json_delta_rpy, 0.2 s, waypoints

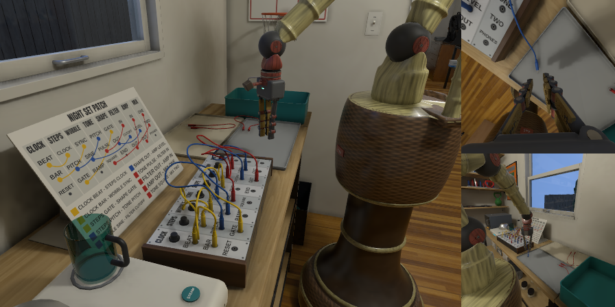R 484 45 945, -1 0 -100, 37 -93 0, 24. Base. Camera 687 1012 1318, -7 -90 -42, -100 8 0

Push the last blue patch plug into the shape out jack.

{"arm": {"position": {"x": -0.1, "y": 0.7, "z": -22.2}, "rotation": {"roll": 0.1, "pitch": -0.5, "yaw": -2.0}}}
